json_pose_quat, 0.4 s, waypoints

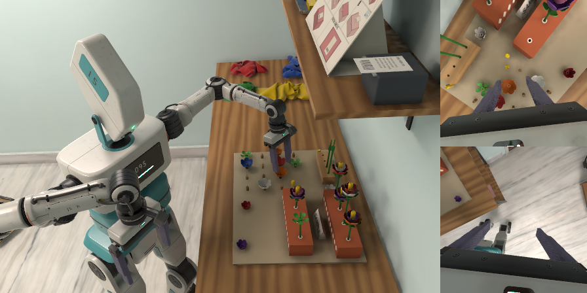R 383 -217 341, 0 0 -100, 0 -100 0, 128. L 371 519 115, 14 -3 -99, -19 -98 0, 68. Base. Camera 945 -559 1164, -50 61 -61, 80 59 -8
{"right": {"position": [0.383, -0.217, 0.341], "rotation": [0.001, -1.000, 0.001, 0.000], "gripper": 0.128}, "left": {"position": [0.371, 0.519, 0.115], "rotation": [0.008, 0.993, -0.094, 0.072], "gripper": 0.068}, "base": [0.000, 0.000, 0.000]}

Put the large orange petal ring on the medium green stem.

{"right": {"position": [0.384, -0.217, 0.341], "rotation": [0.000, -1.000, 0.001, 0.000]}, "left": {"position": [0.350, 0.546, 0.079], "rotation": [0.006, 0.993, -0.094, 0.070]}}
